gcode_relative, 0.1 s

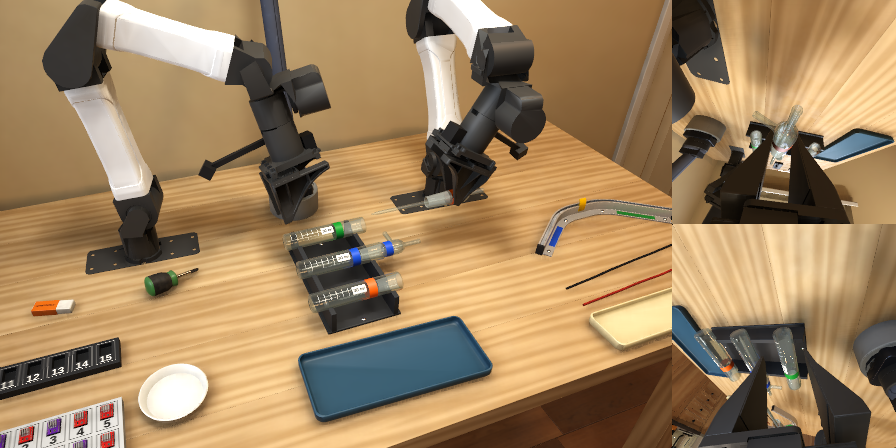R 153 -52 99, 25 23 -94, -96 -6 -27, 50. L 205 249 105, 0 -50 -87, 100 5 -3, 25. Camera 895 -179 617, -77 23 -59, 29 96 -1

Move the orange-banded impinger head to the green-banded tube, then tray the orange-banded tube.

T1 G91 G1 X2.7 Y0.2 Z-9.0 A-0.1 B0.0 C-0.3 S47.1
T2 G91 G1 X0.0 Y0.0 Z0.0 A0.0 B0.0 C0.0 S14.8
